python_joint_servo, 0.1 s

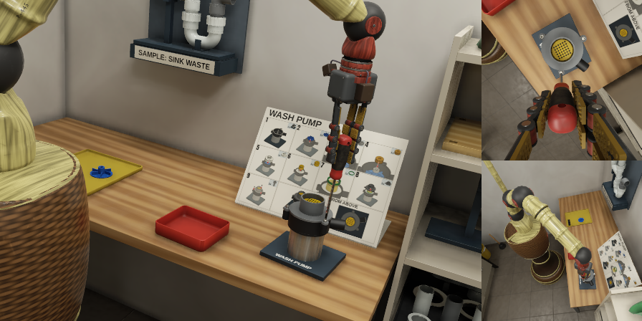R joints 53 31 22 66 0 60 72, 451 -565 298, -1 0 -100, 82 -58 -1, 30. Torso joints 309. Base. Camera -635 -738 666, 88 32 -36, 38 -92 11
arm.servo_j([0.930, 0.545, 0.392, 1.157, -0.002, 1.048, 1.256])
arm.gripper.move(0.030)
torso.move(0.309)
base.move(0.000, 0.000, 0.000)

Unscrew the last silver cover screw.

arm.servo_j([0.933, 0.544, 0.392, 1.159, 0.002, 1.049, 1.784])
arm.gripper.move(0.021)
